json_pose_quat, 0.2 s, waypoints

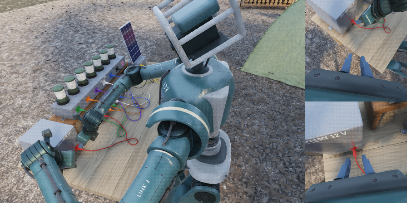R 525 107 85, 50 1 -87, 0 -100 -1, 34. L 417 310 222, 21 -42 -88, -91 -42 -1, 25. Base. Camera -23 609 813, 27 -75 -61, -95 -30 -5
{"right": {"position": [0.525, 0.107, 0.085], "rotation": [0.004, -0.966, 0.000, -0.258], "gripper": 0.034}, "left": {"position": [0.417, 0.310, 0.222], "rotation": [0.127, 0.818, -0.521, 0.207], "gripper": 0.025}, "base": [0.000, 0.000, 0.000]}

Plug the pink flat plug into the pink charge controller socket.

{"right": {"position": [0.490, 0.085, 0.113], "rotation": [0.008, -0.968, -0.013, -0.252]}, "left": {"position": [0.417, 0.310, 0.223]}}
